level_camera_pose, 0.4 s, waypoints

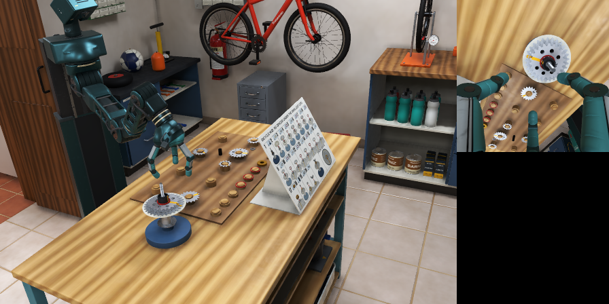R -213 623 1159, 0 100 0, -87 0 49, 93, tips 0 -55 153, 48 28 152, -47 27 153. Base. Camera 849, -3 45 89, 100 7 0
R447656540500600500413500549093t500500500i500500500m500500500 B500500500

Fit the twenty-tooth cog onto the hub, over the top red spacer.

R471663568500600500404500527094
